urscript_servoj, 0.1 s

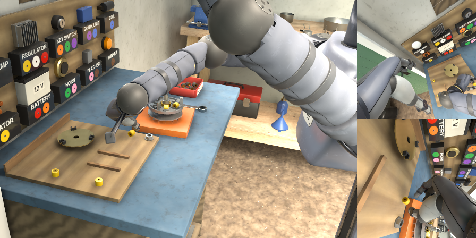R joints 90 -11 -103 53 55 -112 67, 595 -30 51, -27 -60 -75, 92 -40 0, 15, tips 15 26 124, 15 68 125, 6 44 67, -10 41 60, -22 40 54. L joints 125 20 -75 66 -100 104 -132, 579 119 444, 0 0 -100, -100 -9 0, 96, tips 15 12 123, 21 -106 124, 4 -106 125, -13 -107 122, -28 -104 102. Torso joints 604. Base. Camera 331 877 570, 12 -88 -46, -98 -17 6
servoj([1.5696, -0.1874, -1.7919, 0.9246, 0.9558, -1.9579, 1.1757]) # right
rq_move(215) # right
set_thumb([0.015, 0.026, 0.124]) # right
set_index([0.015, 0.068, 0.125]) # right
set_middle([0.006, 0.044, 0.067]) # right
set_ring([-0.010, 0.041, 0.060]) # right
set_little([-0.022, 0.040, 0.054]) # right
servoj([2.1836, 0.3572, -1.3163, 1.1435, -1.7377, 1.8166, -2.3085]) # left
rq_move(0) # left
set_thumb([0.015, 0.012, 0.123]) # left
set_index([0.021, -0.106, 0.124]) # left
set_middle([0.004, -0.106, 0.125]) # left
set_ring([-0.013, -0.107, 0.122]) # left
set_little([-0.028, -0.104, 0.102]) # left
set_torso([0.604])
set_base([0.000, 0.000, 0.0000])

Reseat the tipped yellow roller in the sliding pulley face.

servoj([1.5846, -0.1985, -1.7374, 0.8110, 1.0434, -2.0122, 1.3639]) # right
rq_move(213) # right
set_middle([0.006, 0.045, 0.069]) # right
set_ring([-0.010, 0.040, 0.062]) # right
set_little([-0.021, 0.039, 0.057]) # right
servoj([2.1838, 0.3575, -1.3155, 1.1439, -1.7379, 1.8176, -2.3086]) # left
set_base([0.000, 0.000, -0.0002])
